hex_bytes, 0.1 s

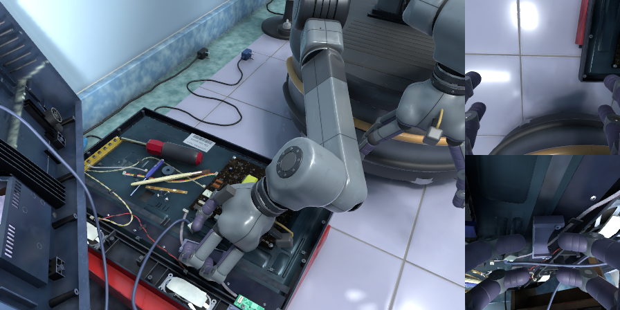R -51 580 372, -61 79 4, -20 -11 -97, 35, tips 22 -27 155, 22 27 156, -22 26 155, -22 -26 155. L 319 463 455, 0 100 0, -86 0 51, 151, tips 22 88 176, 22 -88 176, -22 -88 176, -22 88 176. Camera 666, 1 69 73, 100 -2 0

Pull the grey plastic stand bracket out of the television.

800800800800800800B738017B180D80084E80180085980C8007A3800800800800800800800000800800800800800800800800800800800800
